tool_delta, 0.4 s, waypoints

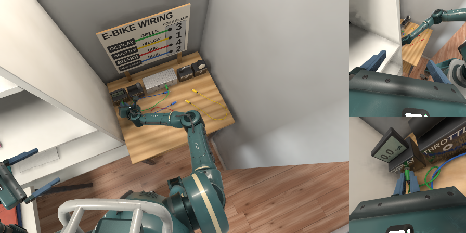R -312 969 382, -57 56 60, 81 48 33, 11. L -421 584 20, 57 56 60, 65 13 -74, 110. Base. Camera 1836, -1 95 30, 100 1 0

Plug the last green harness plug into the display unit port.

R508499510500500500495 L500499500500500500500 B500500500
